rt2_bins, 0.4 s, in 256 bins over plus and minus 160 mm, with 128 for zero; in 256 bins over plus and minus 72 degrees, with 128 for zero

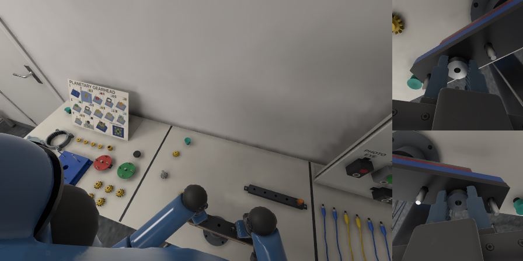R 268 -116 136, 1 0 -100, 37 -93 1, 27. L 264 84 137, -1 0 -100, -67 -74 0, 27. Base. Camera 101 25 908, 59 20 -78, 32 -95 0

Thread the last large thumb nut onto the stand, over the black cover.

0 128 128 128 128 128 44 209 128 128 128 127 128 44 209 128 128 128
